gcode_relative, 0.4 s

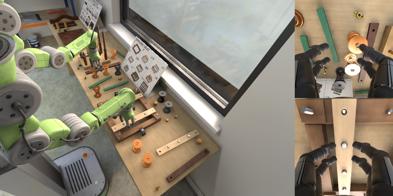R 450 -64 44, 0 0 -100, -2 100 0, 34, tips 19 -24 146, 18 26 146, -18 25 146, -18 -25 146. L 463 443 113, 0 0 -100, -1 100 0, 66, tips 18 41 147, 18 -41 147, -18 -41 147, -18 41 147. Base. Camera 192 -547 911, 42 51 -75, 83 -54 9

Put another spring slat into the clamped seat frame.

T1 G91 G1 X0.8 Y-4.3 Z13.5 A0.0 B0.0 C0.0 S40.7
T1 M100 (thumb) 0.0 -10.7 2.7
T1 M100 (index) 0.0 15.4 3.8
T1 M100 (middle) 0.0 15.4 3.9
T1 M100 (ring) 0.0 -14.8 3.9
T2 G91 G1 X0.0 Y0.0 Z0.0 A0.0 B0.0 C0.0 S66.0
